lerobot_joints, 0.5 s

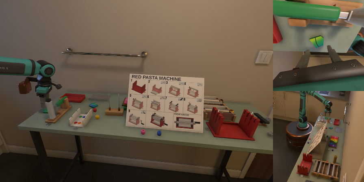R joints 46 -4 110 10 81 -133, 447 -349 904, 3 20 -98, -99 10 -1, 58. Base. Camera -455 -662 1343, 87 -28 -41, -29 -96 3
{"j1.pos": 46.2, "j2.pos": -3.8, "j3.pos": 110.3, "j4.pos": 9.7, "j5.pos": 80.8, "j6.pos": -132.6, "grip.pos": 53, "forward.pos": 0.0, "left.pos": 0.0, "turn_left.pos": 0.0}

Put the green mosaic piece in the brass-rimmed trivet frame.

{"j1.pos": 46.1, "j2.pos": -2.9, "j3.pos": 111.2, "j4.pos": 10.6, "j5.pos": 81.4, "j6.pos": -134.7, "grip.pos": 53, "forward.pos": 0.1, "left.pos": -0.1, "turn_left.pos": 0.0}
